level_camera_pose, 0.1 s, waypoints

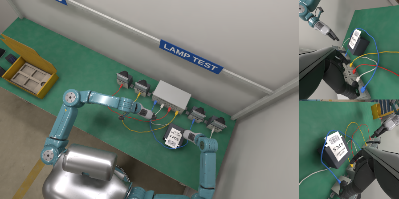R 321 1126 213, 40 87 29, -87 25 43, 38, tips 14 11 114, 15 84 116, 6 44 74. L 63 1124 343, 20 90 39, -89 0 45, 39, tips 14 -10 114, 15 -84 116, 6 -44 74. Base. Camera 1289, 6 93 35, 100 -6 0
R580781303540587529413525543038t500500500i500500500m500500500 L516781336520590539411500545039t500500500i500500500m500500500 B500500500

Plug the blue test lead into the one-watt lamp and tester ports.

R577776298539587529413525543039t500499500 L513776330520590538411501545039i500499500
